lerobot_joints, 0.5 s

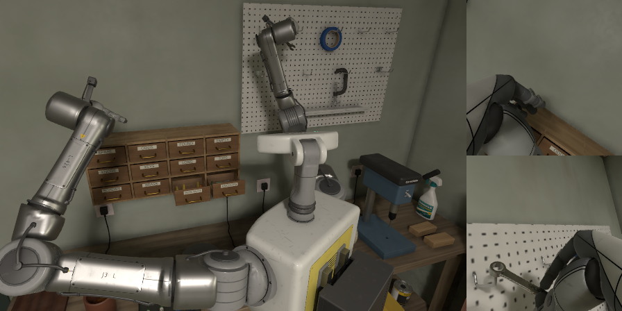R joints 103 58 -16 73 -13 -99 63, 562 -566 1907, 78 -46 -42, -17 -80 57, 0, tips 18 39 123, 19 62 124, 7 49 68, -11 47 60. L joints 80 70 -25 108 84 -64 96, 652 186 1679, 22 -88 -43, -97 -21 -8, 104, tips 9 10 133, 25 -112 135, 6 -113 135, -11 -113 131. Torso joints 914. Camera -253 567 1916, 64 -66 -39, -72 -69 0
{"right_j1.pos": 102.7, "right_j2.pos": 57.7, "right_j3.pos": -16.1, "right_j4.pos": 72.9, "right_j5.pos": -12.8, "right_j6.pos": -98.9, "right_j7.pos": 63.4, "right_grip.pos": 0, "right_thumb_x.pos": 17.8, "right_thumb_y.pos": 39.5, "right_thumb_z.pos": 122.5, "right_index_x.pos": 18.8, "right_index_y.pos": 62.0, "right_index_z.pos": 123.6, "right_middle_x.pos": 6.9, "right_middle_y.pos": 48.9, "right_middle_z.pos": 67.8, "right_ring_x.pos": -10.9, "right_ring_y.pos": 46.7, "right_ring_z.pos": 60.2, "left_j1.pos": 79.8, "left_j2.pos": 70.0, "left_j3.pos": -24.8, "left_j4.pos": 107.6, "left_j5.pos": 83.7, "left_j6.pos": -64.1, "left_j7.pos": 95.9, "left_grip.pos": 100, "left_thumb_x.pos": 8.8, "left_thumb_y.pos": 9.9, "left_thumb_z.pos": 133.1, "left_index_x.pos": 24.9, "left_index_y.pos": -112.5, "left_index_z.pos": 134.8, "left_middle_x.pos": 6.5, "left_middle_y.pos": -112.5, "left_middle_z.pos": 135.3, "left_ring_x.pos": -11.4, "left_ring_y.pos": -113.2, "left_ring_z.pos": 131.3, "t1.pos": 914.3}

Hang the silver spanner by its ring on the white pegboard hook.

{"right_j1.pos": 97.1, "right_j2.pos": 58.3, "right_j3.pos": -14.8, "right_j4.pos": 77.3, "right_j5.pos": -14.5, "right_j6.pos": -97.8, "right_j7.pos": 68.8, "right_grip.pos": 0, "right_thumb_x.pos": 17.1, "right_thumb_y.pos": 47.0, "right_thumb_z.pos": 120.0, "right_index_x.pos": 20.3, "right_index_y.pos": 53.7, "right_index_z.pos": 119.2, "right_middle_x.pos": 6.9, "right_middle_y.pos": 48.9, "right_middle_z.pos": 67.8, "right_ring_x.pos": -10.9, "right_ring_y.pos": 46.7, "right_ring_z.pos": 60.2, "left_j1.pos": 79.9, "left_j2.pos": 70.0, "left_j3.pos": -24.8, "left_j4.pos": 107.5, "left_j5.pos": 83.8, "left_j6.pos": -64.1, "left_j7.pos": 95.9, "left_grip.pos": 100, "left_thumb_x.pos": 8.8, "left_thumb_y.pos": 9.9, "left_thumb_z.pos": 133.1, "left_index_x.pos": 24.9, "left_index_y.pos": -112.5, "left_index_z.pos": 134.8, "left_middle_x.pos": 6.5, "left_middle_y.pos": -112.5, "left_middle_z.pos": 135.3, "left_ring_x.pos": -11.4, "left_ring_y.pos": -113.2, "left_ring_z.pos": 131.3, "t1.pos": 913.4}
